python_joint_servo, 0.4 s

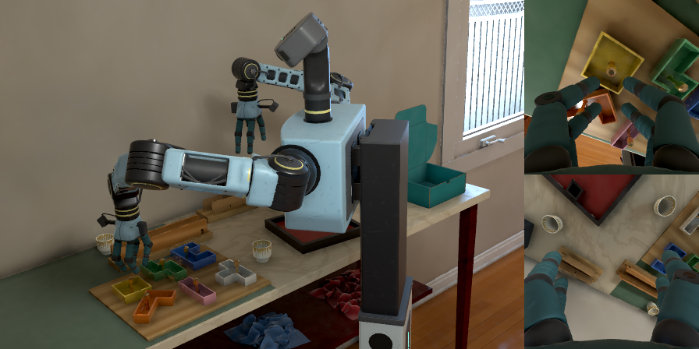R joints 115 85 -90 128 -72 108 136, 338 -319 299, 0 0 -100, 0 100 0, 112, tips 19 -66 131, 19 66 131, -19 66 131, -19 -66 131. L joints 106 23 -126 84 -70 63 -43, 520 122 102, 0 0 -100, -8 -100 0, 25, tips 19 20 131, 19 -21 131, -19 -20 131, -19 20 131. Torso joints 797. Base. Camera -291 1426 872, 31 -89 -34, -95 -30 -6
right.servo_j([2.011, 1.482, -1.567, 2.240, -1.255, 1.888, 2.380])
right.gripper.move(0.112)
right.move_thumb(0.019, -0.066, 0.131)
right.move_index(0.019, 0.066, 0.131)
right.move_middle(-0.019, 0.066, 0.131)
right.move_ring(-0.019, -0.066, 0.131)
left.servo_j([1.855, 0.399, -2.203, 1.470, -1.226, 1.103, -0.752])
left.gripper.move(0.025)
left.move_thumb(0.019, 0.020, 0.131)
left.move_index(0.019, -0.021, 0.131)
left.move_middle(-0.019, -0.020, 0.131)
left.move_ring(-0.019, 0.020, 0.131)
torso.move(0.797)
base.move(0.000, 0.000, 0.000)

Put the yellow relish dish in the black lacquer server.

left.servo_j([1.773, 0.379, -2.226, 1.435, -1.271, 1.031, -0.745])
left.gripper.move(0.016)
left.move_thumb(0.019, 0.015, 0.131)
left.move_index(0.019, -0.017, 0.131)
left.move_middle(-0.019, -0.015, 0.131)
left.move_ring(-0.019, 0.015, 0.131)
